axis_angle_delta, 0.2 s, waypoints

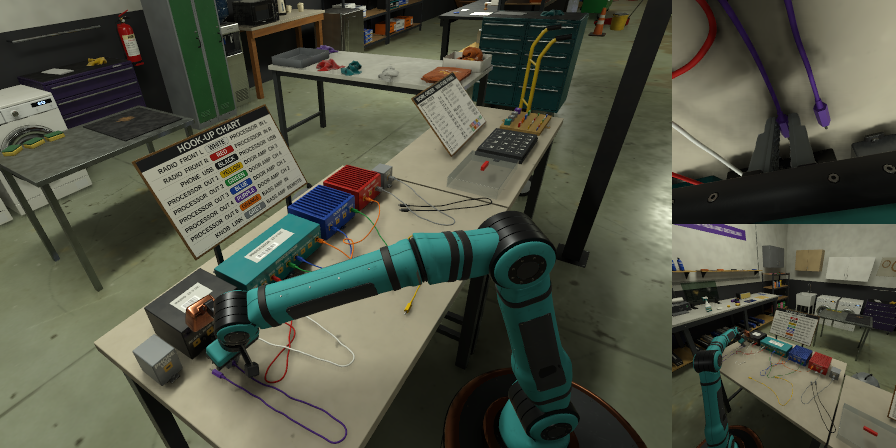R 819 241 15, 34 -15 -93, 41 91 0, 12. Base. Camera 362 739 815, 27 -78 -57, -96 -29 -5

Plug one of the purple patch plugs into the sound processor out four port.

position: -0.1 -0.5 2.1; gripper: 0.0
base: 0.0 0.0 0.0
